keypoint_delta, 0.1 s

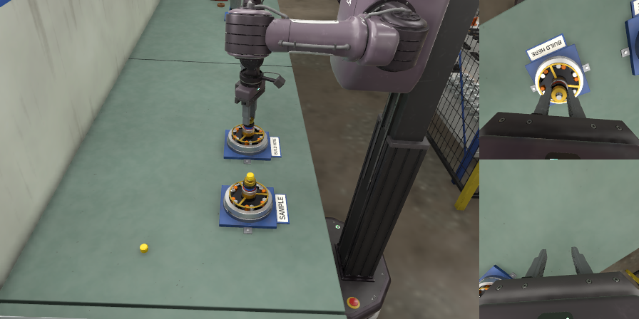R 63 640 1344, 0 100 0, 60 0 80, 47. L 61 653 1026, 1 100 0, -47 0 -88, 29. Base. Camera 762, 3 62 78, 100 -5 0

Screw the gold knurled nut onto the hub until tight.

R500500500 L500500500504499507498499495 B500500500
